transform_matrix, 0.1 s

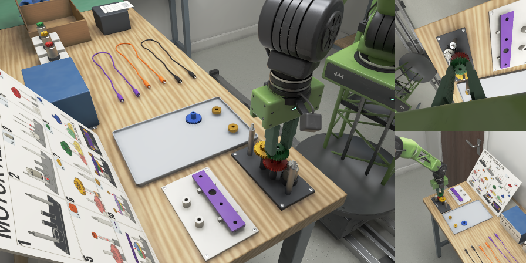R 734 138 88, 0 0 -100, 98 -18 0, 25. Camera 1102 401 514, -44 -62 -66, -80 60 -4
matrix: 0.181 0.984 0.004 0.734 0.984 -0.181 -0.001 0.138 -0.001 0.004 -1.000 0.088; gripper: 0.025

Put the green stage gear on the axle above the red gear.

matrix: 0.181 0.984 0.004 0.734 0.984 -0.181 -0.001 0.138 0.000 0.004 -1.000 0.083; gripper: 0.000
